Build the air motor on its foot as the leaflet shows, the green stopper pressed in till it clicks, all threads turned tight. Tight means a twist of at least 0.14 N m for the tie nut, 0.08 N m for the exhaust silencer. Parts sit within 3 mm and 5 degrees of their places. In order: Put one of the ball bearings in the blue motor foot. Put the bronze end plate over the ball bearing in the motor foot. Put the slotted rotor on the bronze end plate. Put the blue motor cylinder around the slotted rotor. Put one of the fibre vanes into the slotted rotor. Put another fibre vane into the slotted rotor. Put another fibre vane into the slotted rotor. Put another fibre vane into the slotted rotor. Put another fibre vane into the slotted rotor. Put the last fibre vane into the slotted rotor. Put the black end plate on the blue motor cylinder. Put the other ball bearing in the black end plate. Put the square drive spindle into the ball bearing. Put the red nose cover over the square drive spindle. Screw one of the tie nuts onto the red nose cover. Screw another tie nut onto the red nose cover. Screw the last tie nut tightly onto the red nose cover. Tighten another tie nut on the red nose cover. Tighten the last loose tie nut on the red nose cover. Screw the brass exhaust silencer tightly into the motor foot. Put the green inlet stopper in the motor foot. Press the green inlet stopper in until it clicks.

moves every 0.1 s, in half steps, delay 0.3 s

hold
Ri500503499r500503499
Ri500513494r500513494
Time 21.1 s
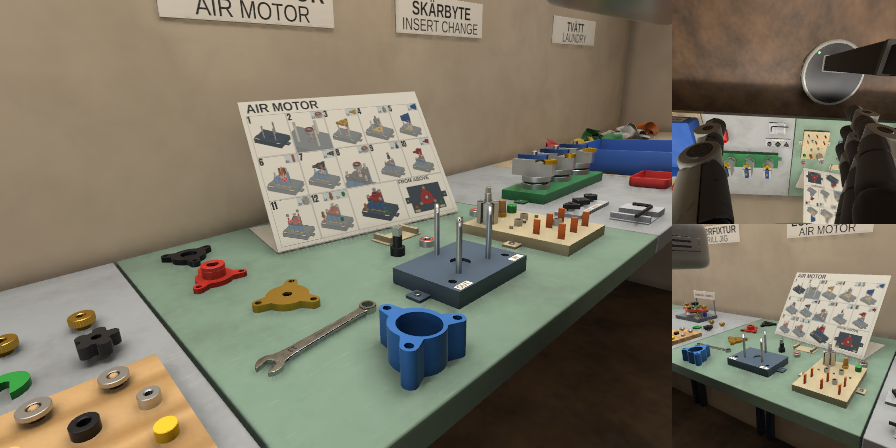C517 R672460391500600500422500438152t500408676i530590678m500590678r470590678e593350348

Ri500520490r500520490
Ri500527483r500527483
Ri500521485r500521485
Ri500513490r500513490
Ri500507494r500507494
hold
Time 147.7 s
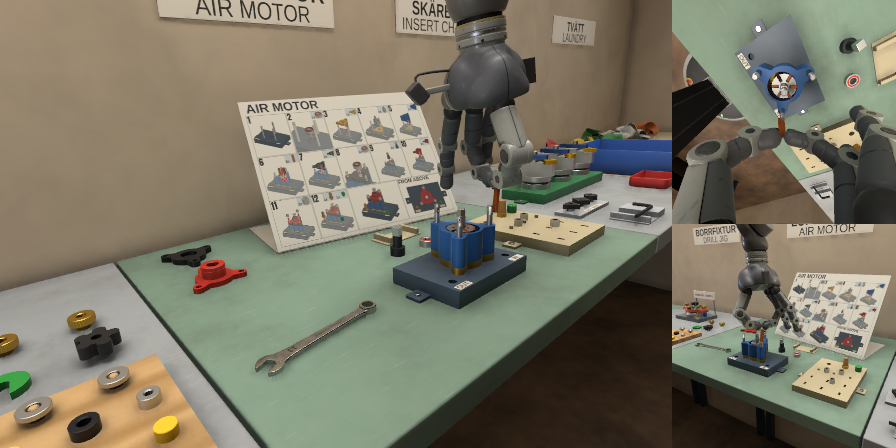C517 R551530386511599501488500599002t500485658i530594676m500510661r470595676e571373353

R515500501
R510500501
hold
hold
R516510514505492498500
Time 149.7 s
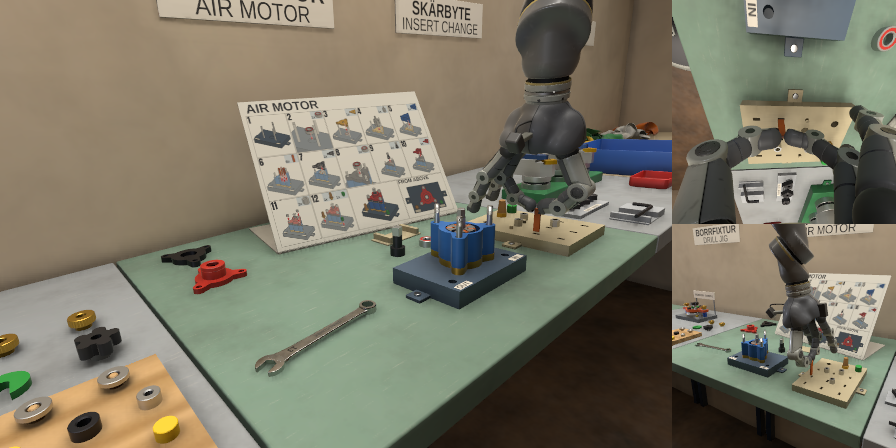C517 R578547411506598517437491577002t500485658i530594676m500510661r470595676e579386369

hold
hold
hold
R502504501
R501506503
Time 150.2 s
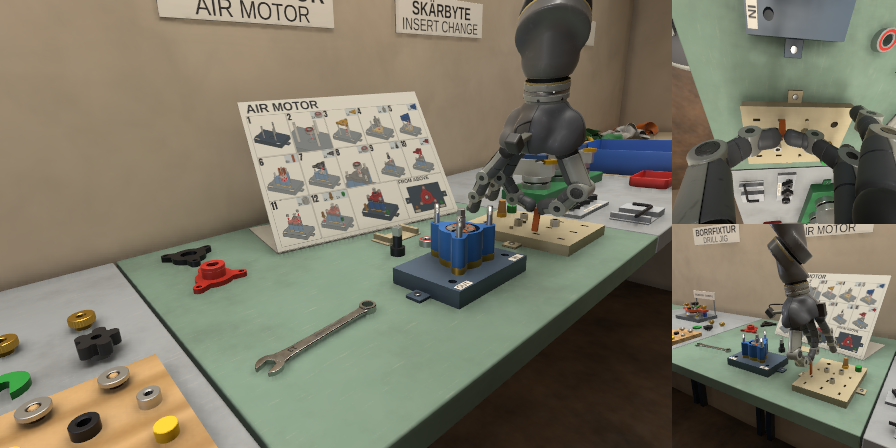C517 R578547411507598517437491577002t500484658i530594676m500510661r470595676e578386368

R501506503
R501504503
R504504501
R504506501
R502506501
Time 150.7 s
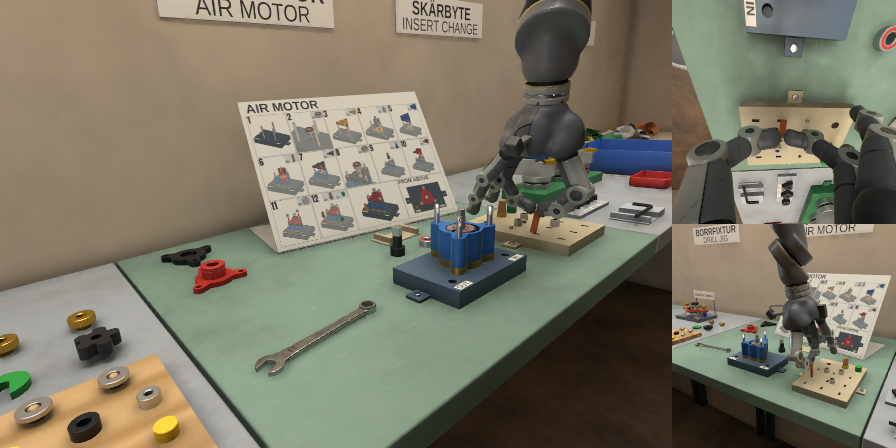C517 R578549411507598517437491577002t500484658i530594676m500510660r470595676e578386369

R499508502
R500500500
hold
hold
Rt500506497m500493497
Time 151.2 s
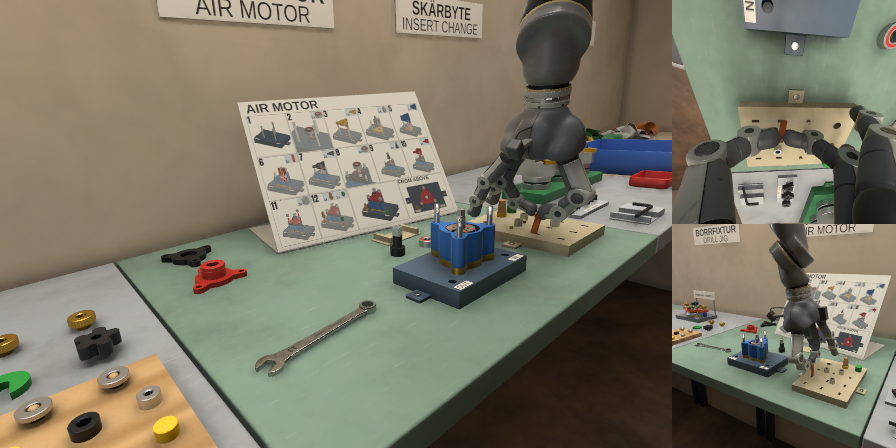C517 R579550412507598517437491577002t500484658i530594676m500509659r470595676e577388370

hold
hold
R500498500
R498496499
R499496497
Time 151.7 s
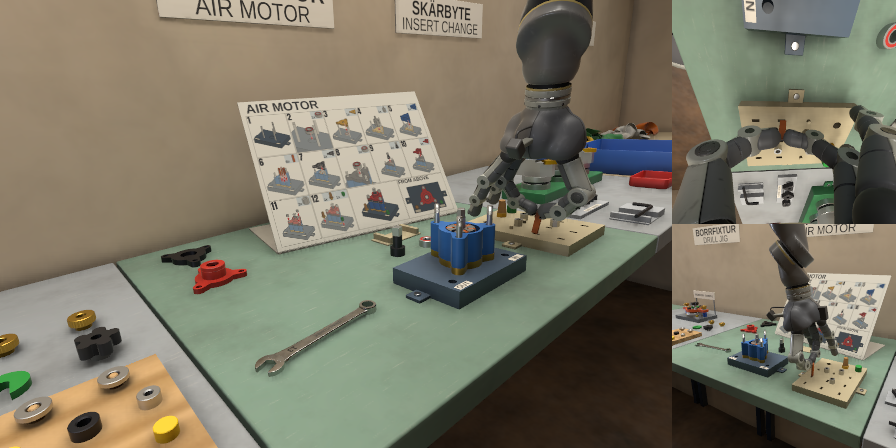C517 R579549412507598517437491577002t500484658i530594676m500510660r470595676e578387369

R499498496
R502500494
R502500494
hold
hold
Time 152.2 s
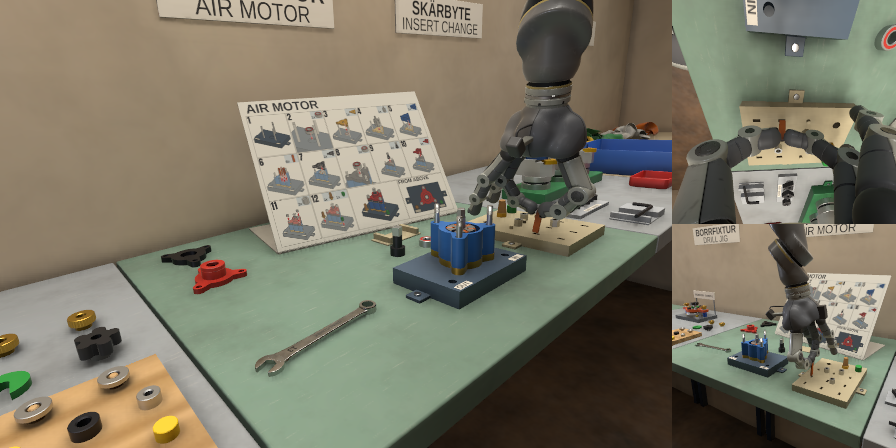C517 R578549411507598517437490577002t500484658i530594676m500510660r470595676e577387369

hold
R499500502
hold
R499502502
R501502503
R503502503
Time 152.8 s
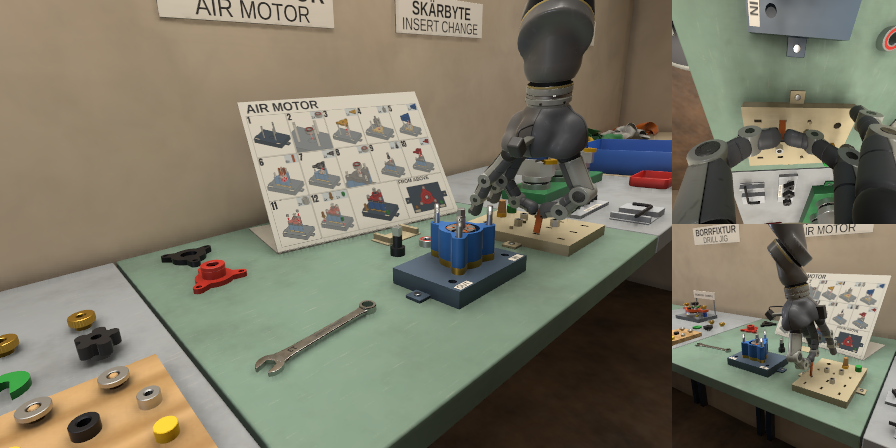C517 R579549411507598517437491577002t500484658i530594676m500510660r470595676e577387369

R502502501
R502502501
hold
R500500500
hold
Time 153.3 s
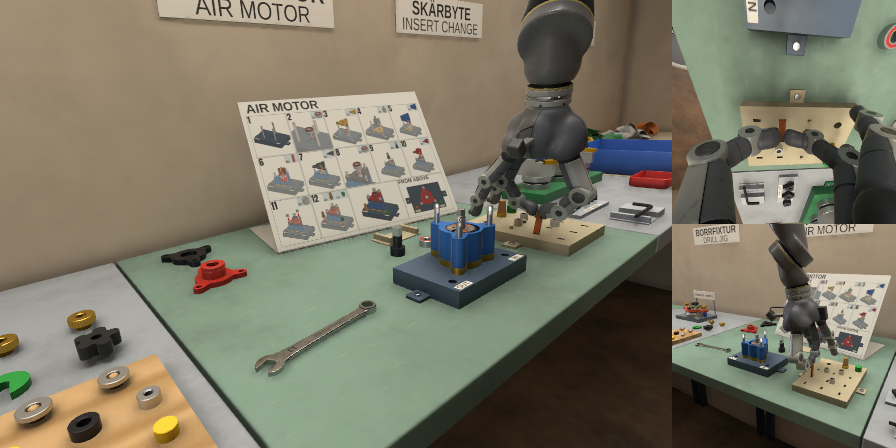C517 R579549411507598517437491577002t500484658i530594676m500510660r470595676e577387369

hold
R500502500
hold
R498504499
R498504499
hold
R500500500
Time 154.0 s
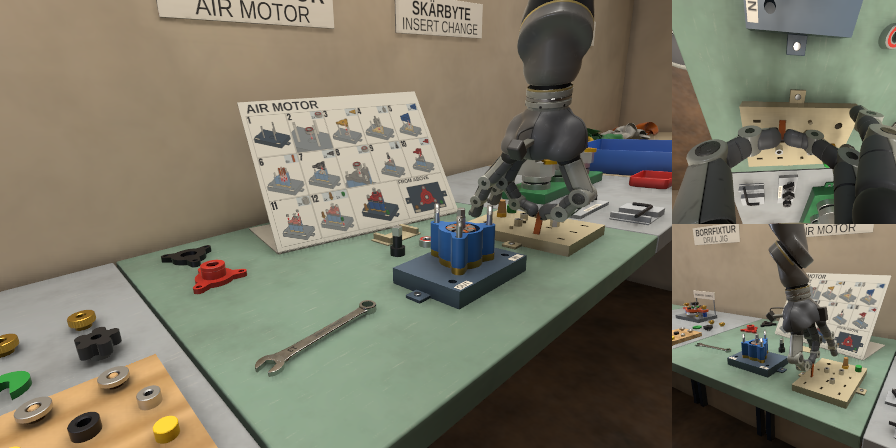C517 R579550411507598517437491577002t500484658i530594676m500510660r470595676e577387369

hold
hold
R500504500
R500506500
R498506499
R498506499
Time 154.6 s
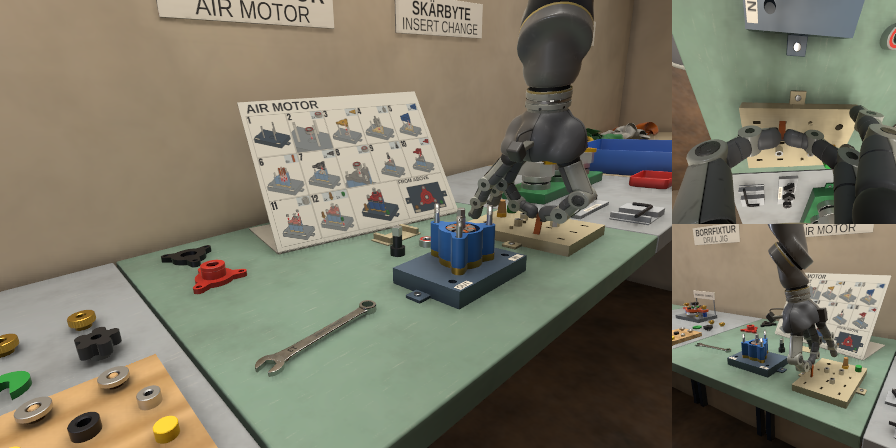C517 R579550411507598517437491577002t500484658i530594676m500510660r470595676e576388370

hold
hold
hold
Rt500503498m500497498
Rt500499500m500499500
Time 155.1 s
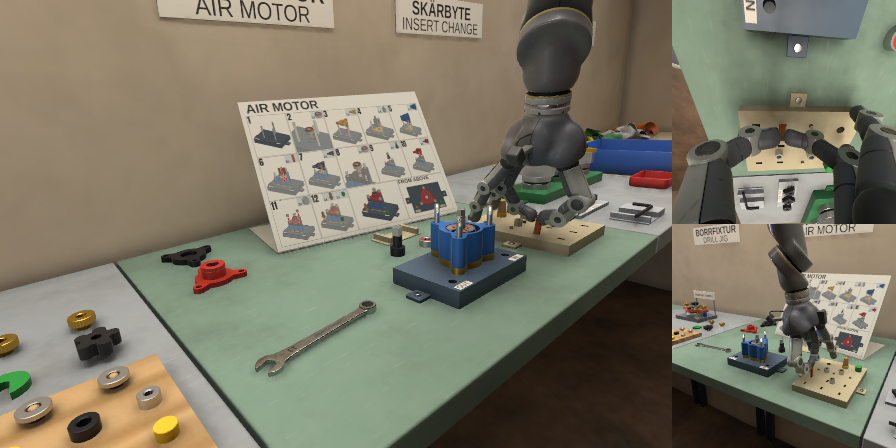C517 R579552411507598517437491577002t500484658i530594676m500510660r470595676e575389370

Rt500498500m500502500
Rt500497500m500503500
Rt500494500i500507497m500508500r500507497
Rt500494500i500518490m500510500r500518490
Ri500520489r500520488
Ri500518488m500504500r500518488
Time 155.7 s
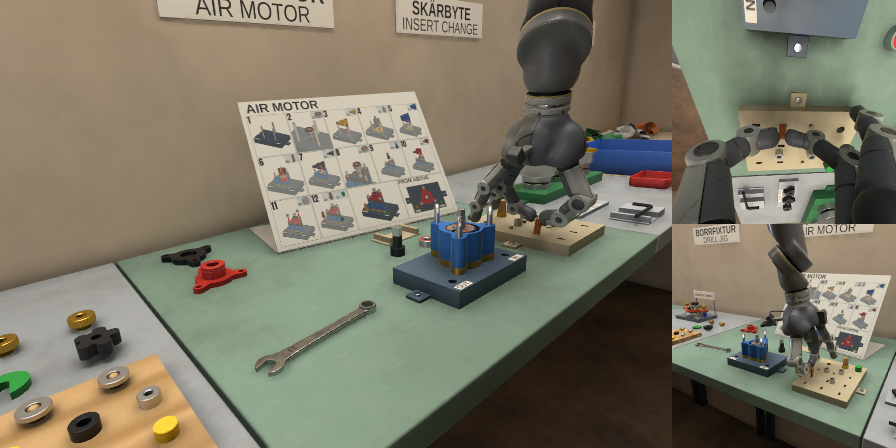C517 R579552411507598517437491577006t500482658i530595676m500512660r470595676e575389370

Ri500513490r500513491
Ri500505496r500508493
R500494500i500505496r500504496
R500482500i500505496r500503497
R500480500t500501500i500504496r500503497
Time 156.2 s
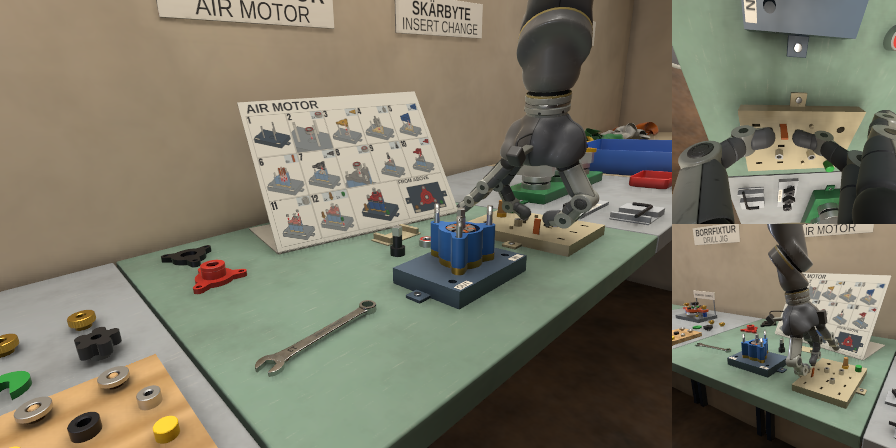C517 R579552411507598517437491577020t500477658i530619662m500521660r470622659e575389370

Rr500503497
Rr500503497
R502500501r500503497
Rr500506494
Rt500497503m500503503
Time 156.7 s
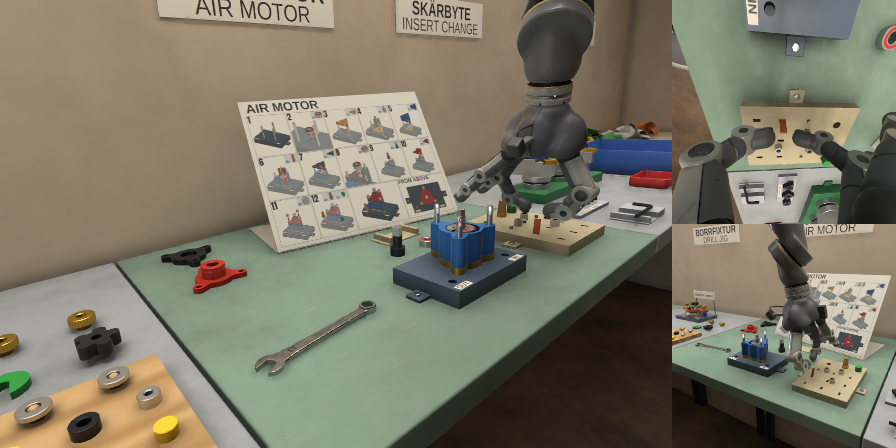C517 R579549411507598518437490577020t500477658i530624657m500521660r470619662e577387369

Rt500483514m500517513
Rt500461521m500542520
Rt500445515m500556514
Rt500450505m500549503
Rt500465497m500529497
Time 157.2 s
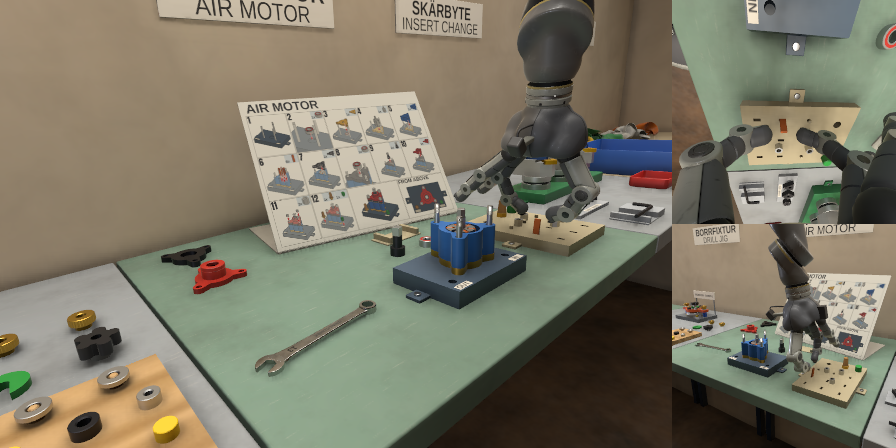C517 R579549411507598517437491577040t500468668i530625657m500532670r470619662e578387369

Rt500482496
hold
Rt500497499
R500500500498496499500t500501500m500499501
R500498500496490501500t500503501i500497502m500493502r500504496
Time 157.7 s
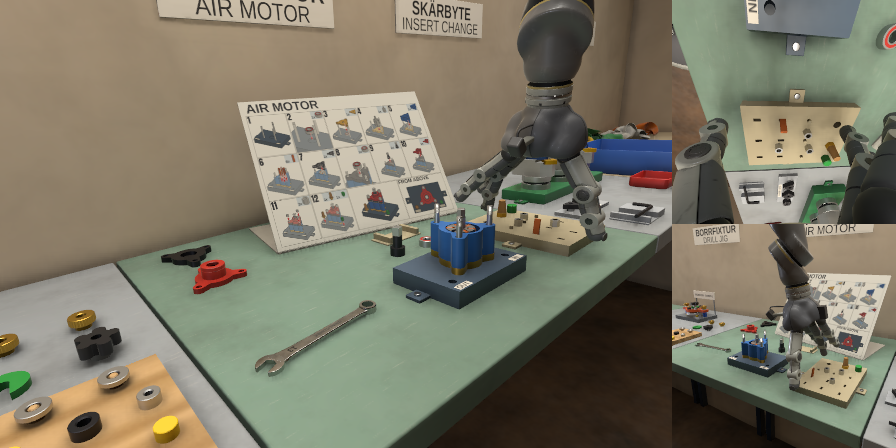C517 R579549411507598517437491577152t500410677i530625657m500589678r470619662e578387369

R499496502496486501500t500502500i500501500m500497500r500506495
R501494503496486501500t500503499i500501499m500497499
R499494502496484501500t500510499m500492499
R501494503496482501500t500510499m500491499
R502496501496480501500t500501501i500499501m500497501r500500499
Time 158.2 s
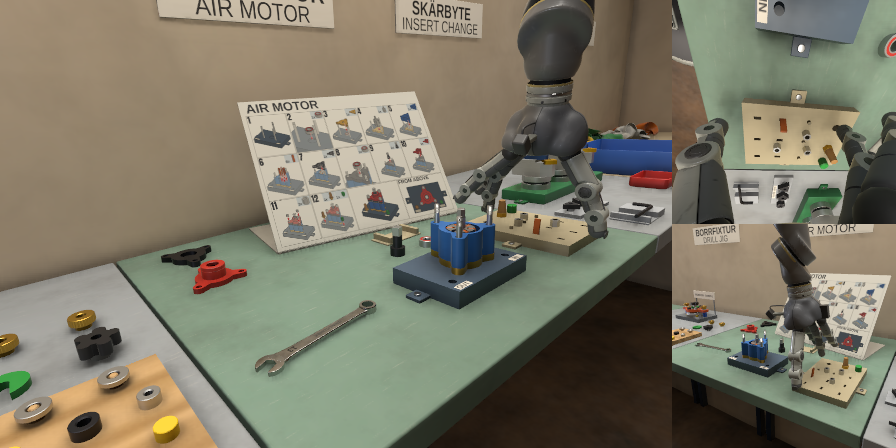C517 R579548411505599515431493572151t500411677i530624657m500585679r470621661e583386370

R500496500496480501500t500498499i500501500m500499499r500500499
R500496500494480500500t500507499m500491499r500501499
R502496501494480500500t500510499m500490499
R502496501496478501500t500511500m500489500
R500496500496478501500t500508500m500495500
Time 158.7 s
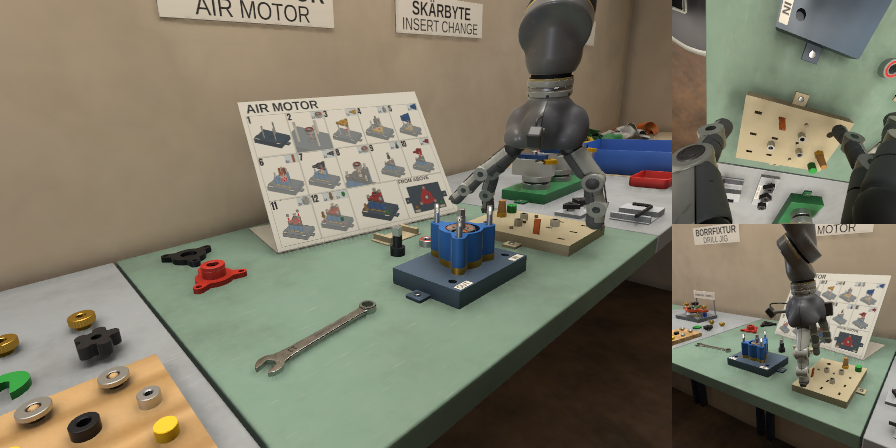C517 R579547411503599512419496559136t500417676i530625656m500577679r470624657e593386372

R499496502496476501500t500507500m500489500
R501496503496476501500t500507500m500495500
R502496501496476501500t500508500m500489500
R500496500496476501500t500508500m500495500
R500496500497476501500t500508500m500488500
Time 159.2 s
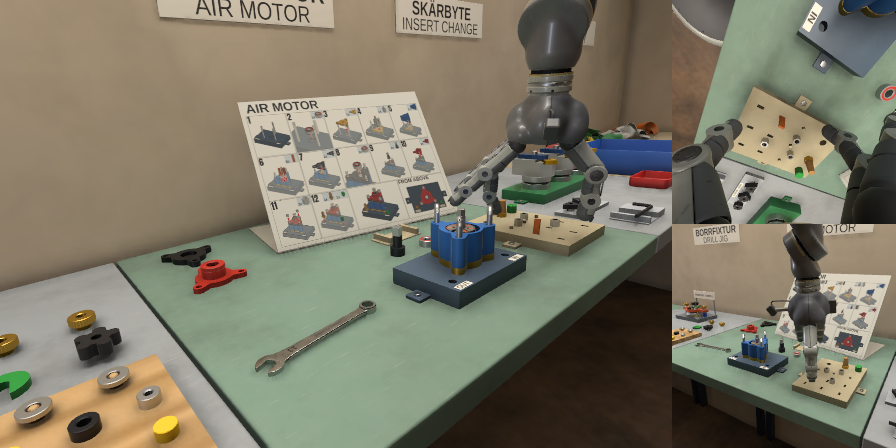C517 R579546412501600507408498539106t500431676i530625656m500561678r470625657e604387373

R501496503497474501500t500508500m500495500
R500496500495474502500t500508500m500489500
R500496500495476502500t500508500m500495500
R502496501497476503500t500508500m500489500
R500494500497474501500t500511500m500495500
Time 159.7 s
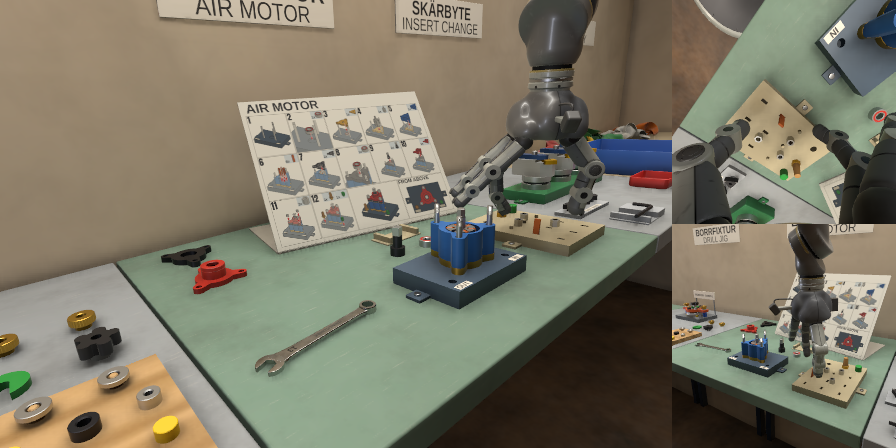C517 R579545412499600504401498516084t500442676i530625656m500550678r470625657e611389373

R499496502497474501500t500511500m500489500
R501496503497476503500t500512500m500495500
R502496501497476503500t500512500m500488500
R502496501497476503500t500513500m500495500
R498496499497476503500t500513500m500489500e527514501
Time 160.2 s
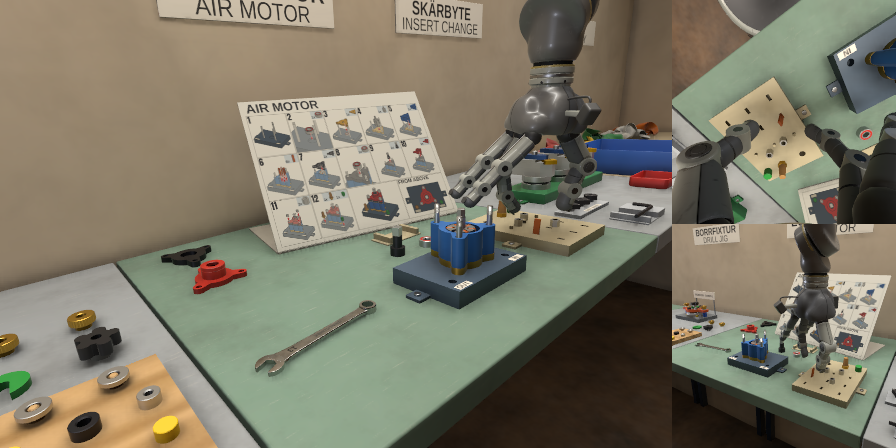C517 R579543412496600500400496491058t500456676i530625656m500537678r470625657e619391373

R500496500497476503500t500508500m500495500
R502496501497478503500t500511500m500489500
R501496503497478503500t500506500m500495500
R499500502499468504500t500506500m500495500
R500506500503450503500t500503499i500499501m500496499r500499501
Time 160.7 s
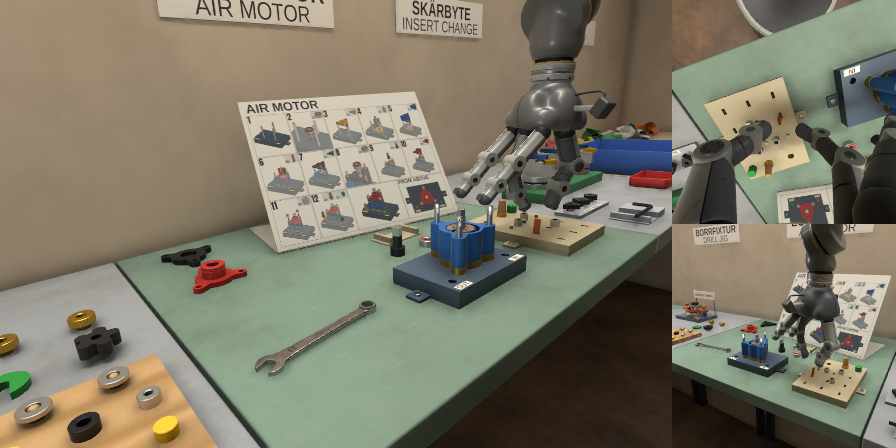C517 R579542412494600496405493469030t500472676i530625656m500525678r470625657e626394373

R502508501503454503500t500506498i500496503m500492497r500495504
R500504500501478503500t500502499i500499500m500498499r500499500
Rt500504499i500498502m500496499r500498502
Rt500500501i500502498m500501501r500503498
R500500500t500503499i500498502m500496499r500498502
